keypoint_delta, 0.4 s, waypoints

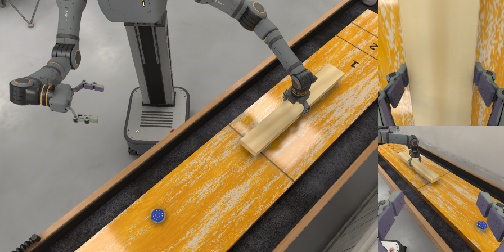R -289 801 572, 96 28 -1, -1 0 -100, 106. L 451 1168 810, 16 98 14, 67 0 -75, 89. Camera 1216, -2 85 52, 100 2 0

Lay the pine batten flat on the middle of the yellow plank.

R500500500 L398482396483500488526500496
